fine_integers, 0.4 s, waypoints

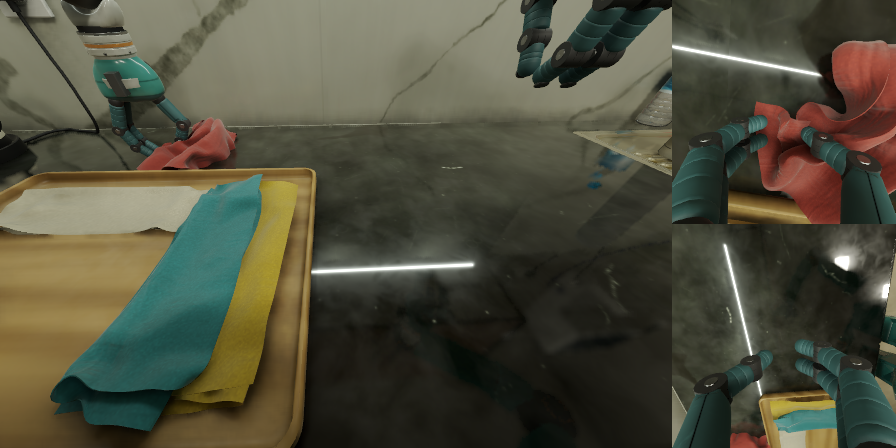R 437 -188 1027, 1 0 -100, -100 2 -1, 24, tips 0 -21 146, 12 20 146, -12 20 146. L 626 341 867, 5 2 -100, 18 -98 -2, 36, tips 0 27 145, 12 -26 146, -12 -26 146. Base. Head 0 42. Camera 192 0 1053, 74 0 -67, 0 -100 0
43700,-18848,102674,-21982,22352,-166,2426,0,-2123,14556,1151,2001,14631,-1152,2026,14613,62621,34084,86725,-31076,-2805,-788,3606,0,2733,14539,1152,-2601,14647,-1152,-2565,14640,0,0,0,-5,7342

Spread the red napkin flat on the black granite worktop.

43713,-18845,102725,-22018,22437,-85,2532,0,-2142,14490,1152,2036,14633,-1151,1987,14612,62621,34084,86125,-31076,-2807,-907,3645,0,2760,14546,1152,-2573,14637,-1152,-2600,14649,-74,-9,-3,57,7286
